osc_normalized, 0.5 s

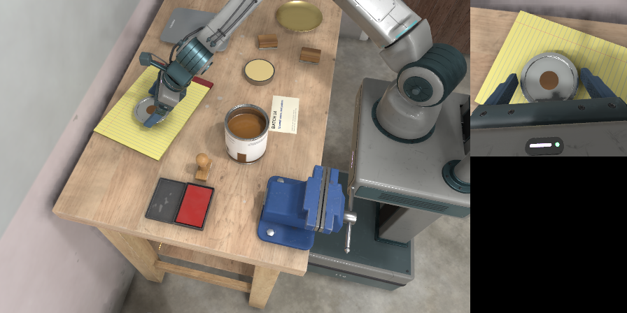R 725 122 42, 59 16 -80, 24 -97 -1, 104. Camera 357 671 817, 12 -50 -86, -97 -23 0

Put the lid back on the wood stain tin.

[-0.063, 0.010, 0.166, 0.000, 0.000, 0.000, -0.78]
